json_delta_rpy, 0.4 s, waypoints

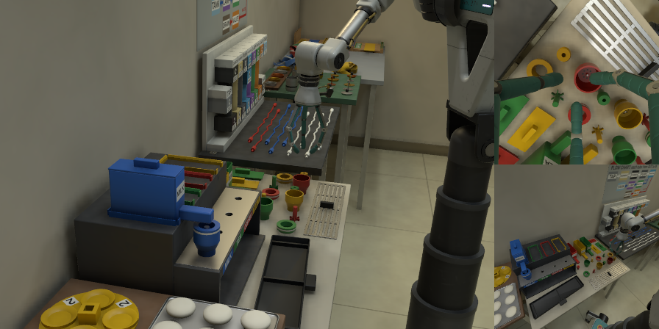R 244 -493 138, 0 1 -100, 20 98 1, 38, tips 0 -26 200, 22 12 199, -22 13 199. Base. Camera 765 1079 742, -20 -91 -37, -98 20 3

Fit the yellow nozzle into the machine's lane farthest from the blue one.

{"arm": {"position": {"x": -15.1, "y": -28.4, "z": -67.6}, "rotation": {"roll": -0.3, "pitch": -0.1, "yaw": -1.4}, "thumb": {"thumb_x": 0.0, "thumb_y": 0.1, "thumb_z": 0.1}, "index": {"index_x": 0.3, "index_y": 0.1, "index_z": 0.2}, "middle": {"middle_x": -0.3, "middle_y": 0.0, "middle_z": 0.2}}}
